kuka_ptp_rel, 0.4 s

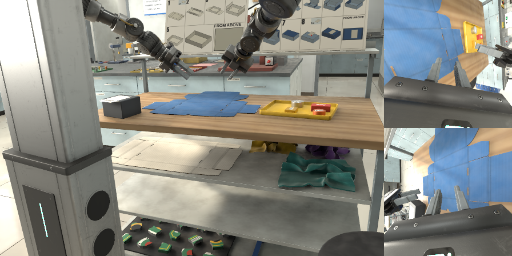R joints 52 16 -69 56 -34 -2 -86, 671 -35 156, 38 65 -65, 32 -76 -57, 30. L joints 59 32 -92 71 -20 6 -72, 638 129 155, 37 -66 -65, -33 -75 57, 30. Torso joints 945. Base. Camera -507 -583 331, 81 50 -29, 51 -86 -5

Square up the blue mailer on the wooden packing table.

R: PTP_REL {A1 -0.24, A2 -0.10, A3 0.59, A4 -0.17, A5 -0.31, A6 -0.16, A7 -0.49}
L: PTP_REL {A1 0.25, A2 -0.11, A3 -0.70, A4 -0.31, A5 0.48, A6 0.35, A7 0.33}
SET_torso({t1 -26.8})
